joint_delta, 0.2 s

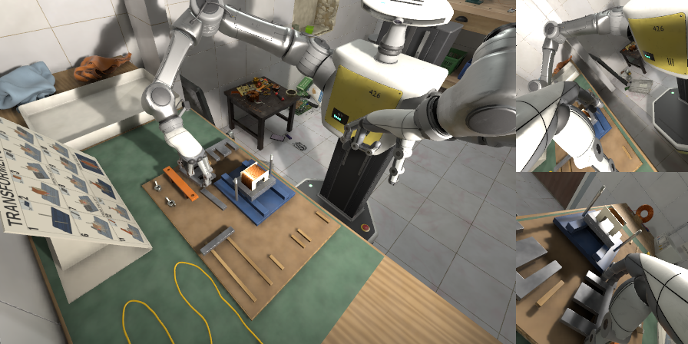R joints 106 64 -126 87 -14 49 76, 638 -197 31, 14 2 -99, -17 98 -1, 89, tips 10 -2 134, 26 103 136, 8 103 135, -11 44 65. L joints 110 89 -70 126 149 -69 -35, 414 190 244, 0 -1 -100, 14 99 -1, 103, tips 9 9 133, 26 -111 135, 7 -111 135, -11 -44 71. Torso joints 562. Base. Camera 844 303 602, -46 -49 -74, -75 66 3

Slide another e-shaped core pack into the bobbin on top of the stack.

R506502501500501507504485t503550495i498477500m499476498r500501497 L500501500500500500500501t500500500i500500500m500500500r500501500 B500500500
